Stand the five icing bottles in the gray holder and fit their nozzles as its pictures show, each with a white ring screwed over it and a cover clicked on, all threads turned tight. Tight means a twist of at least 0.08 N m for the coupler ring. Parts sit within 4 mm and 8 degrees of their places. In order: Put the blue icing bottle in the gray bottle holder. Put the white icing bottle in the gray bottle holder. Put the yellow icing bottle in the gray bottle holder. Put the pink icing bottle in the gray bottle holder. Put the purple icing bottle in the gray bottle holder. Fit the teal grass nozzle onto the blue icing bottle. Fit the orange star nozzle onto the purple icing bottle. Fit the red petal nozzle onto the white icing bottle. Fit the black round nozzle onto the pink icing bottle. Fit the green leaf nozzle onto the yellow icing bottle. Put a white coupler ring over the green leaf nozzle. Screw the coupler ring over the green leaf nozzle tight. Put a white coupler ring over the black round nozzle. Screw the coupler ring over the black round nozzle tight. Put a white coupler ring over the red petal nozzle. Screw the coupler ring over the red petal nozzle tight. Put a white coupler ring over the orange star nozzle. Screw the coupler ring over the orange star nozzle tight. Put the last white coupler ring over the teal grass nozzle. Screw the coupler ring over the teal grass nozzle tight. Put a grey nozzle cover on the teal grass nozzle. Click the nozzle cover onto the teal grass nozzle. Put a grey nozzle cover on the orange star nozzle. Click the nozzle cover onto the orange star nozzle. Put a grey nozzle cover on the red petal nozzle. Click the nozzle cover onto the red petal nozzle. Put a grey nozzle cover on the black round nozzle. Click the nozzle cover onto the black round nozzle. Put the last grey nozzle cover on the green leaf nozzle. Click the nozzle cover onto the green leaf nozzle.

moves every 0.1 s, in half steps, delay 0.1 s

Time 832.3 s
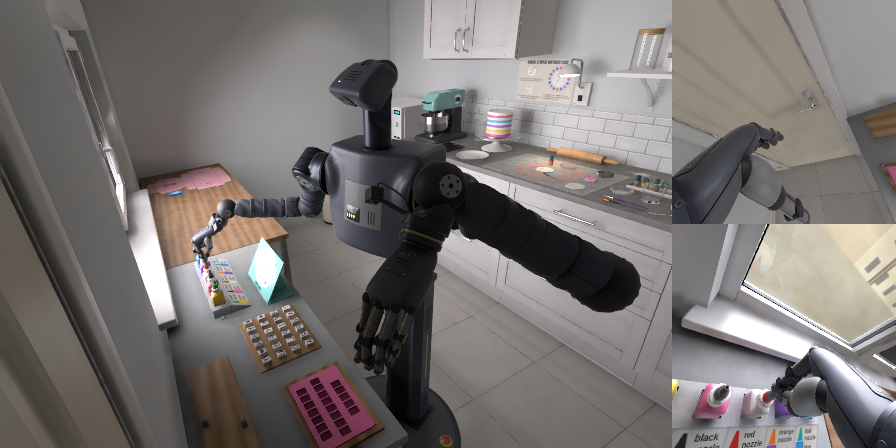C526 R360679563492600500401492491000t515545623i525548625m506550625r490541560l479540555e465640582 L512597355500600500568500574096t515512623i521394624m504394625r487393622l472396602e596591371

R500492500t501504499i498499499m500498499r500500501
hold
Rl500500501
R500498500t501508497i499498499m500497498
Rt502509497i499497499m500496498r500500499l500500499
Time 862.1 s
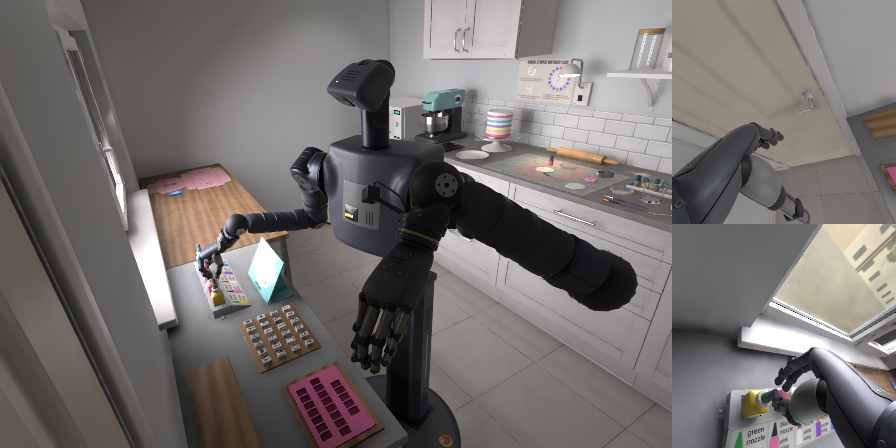C526 R379677528493600501401493507013t515533624i524562625m507560626r490543556l478542551e470648574 L511597356500600500568500574096t515512623i521394624m504394625r487393622l472396602e596591371

Rl501498506
Rr500499506l501499503
Rt500503500i500497500m500495499r500499507l501499506
R498500499500502500500t500504500i500496500
R496500498i500496500m500495500
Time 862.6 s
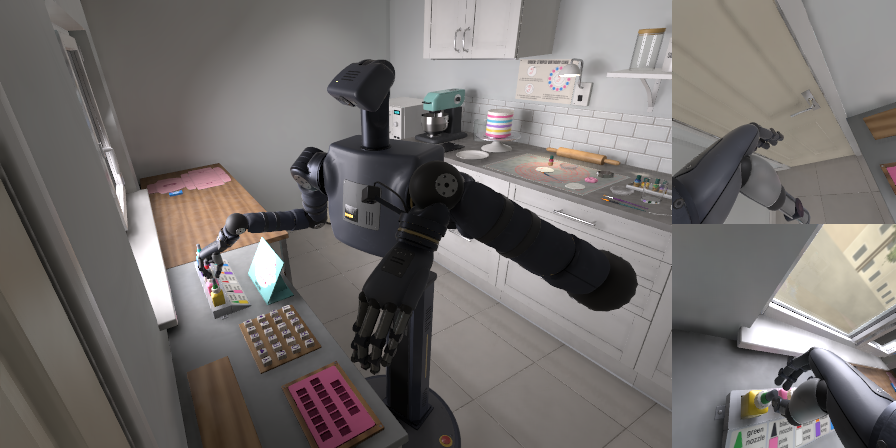C526 R379677528493600501401493507012t515533624i524560625m507560625r490540564l479539558e470648574 L511597356500600500568500574096t515512623i521394624m504394625r487393622l472396602e596591371

Rt500503500i500495500m500496500
Rt500503500i500496500m500496500
R500502500500498500500t500503500i500495500m500495500
Rt500503500i500495500m500495500
R500504500t500503500
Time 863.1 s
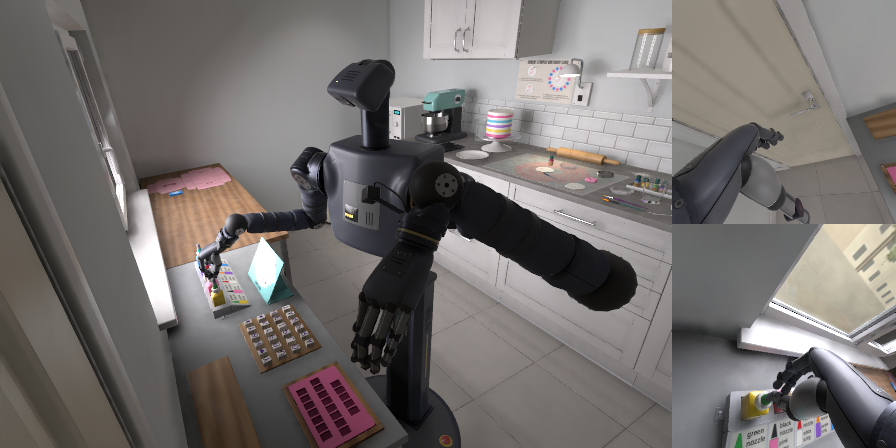C526 R378677528493600501401493507000t515538624i524553625m507553625r490540566l479539560e469648574 L511597356500600500568500574096t515512623i521394624m504394625r487393622l472396602e596591371

R500506500t499503500
R500512500t499504500
R500520500t500503499i499497499m499498499l500500499
R500528500t501510496i498494498m499495498r500500498l500500498
R501538503t502516494i497492497m499493497r500500497l501500497
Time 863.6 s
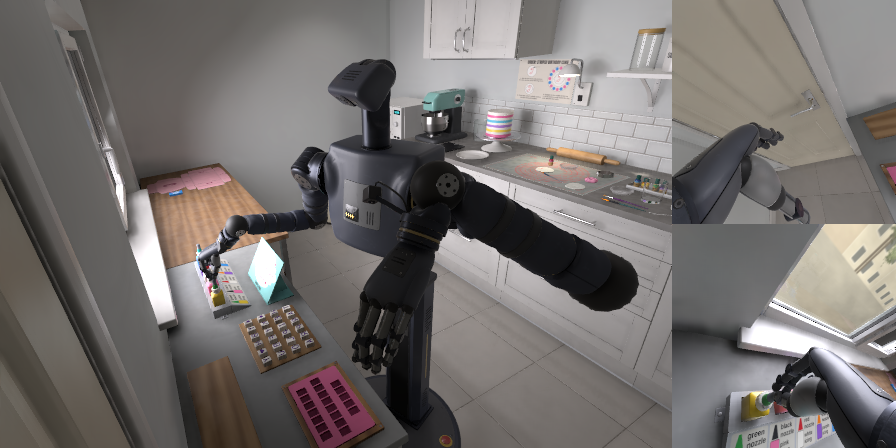C526 R378678528491600501401491507000t515540624i524550625m506550624r490540566l479539559e470649573 L511597355500600500568500574096t515512623i521394624m504394625r487393622l472396602e596591371

R501538503t502517493i498493497m499493497
R502536505t502511496i498494498m500495499r500500497l501501497
R501536503t501505499i500497499m500497501r500500497
R501534503i499497499
R501522503r500501499l500500499
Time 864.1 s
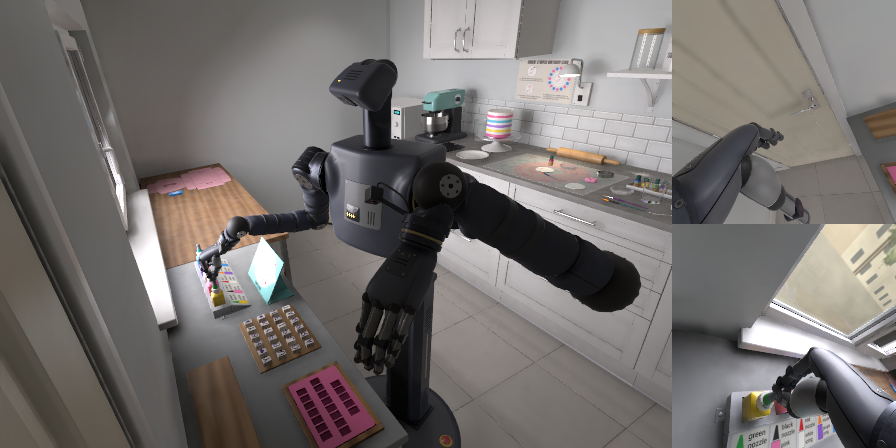C526 R378679528490600501401490507000t515542624i524549625m506548623r490540561l479540555e471649573 L512597355500600500568500574096t515512623i521394624m504394625r487393622l472396602e596591372

R498510504
R498500504e495494507
R501494503t501508497m500498499e494492508
R502492501r500501499
Rt501510497i499496498
